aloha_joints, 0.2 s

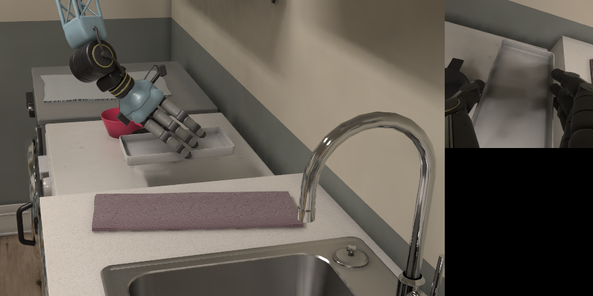R joints -13 59 -33 113 -33 -44 121, 820 -141 123, 72 0 -69, 14 -98 14, 124, tips 0 -77 176, 30 68 179, 0 71 179, -30 80 178. Torso joints 692. Camera 468 -1684 730, 27 89 -38, 96 -28 3
[-0.225, 1.036, -0.573, 1.975, -0.581, -0.769, 2.119, 0.81, 0.000, -0.077, 0.176, 0.030, 0.068, 0.179, 0.000, 0.071, 0.179, -0.030, 0.080, 0.178, 0.692]

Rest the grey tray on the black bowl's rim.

[-0.224, 1.033, -0.573, 1.976, -0.584, -0.768, 2.119, 0.82, 0.000, -0.075, 0.176, 0.030, 0.068, 0.178, 0.000, 0.071, 0.178, -0.030, 0.075, 0.179, 0.691]
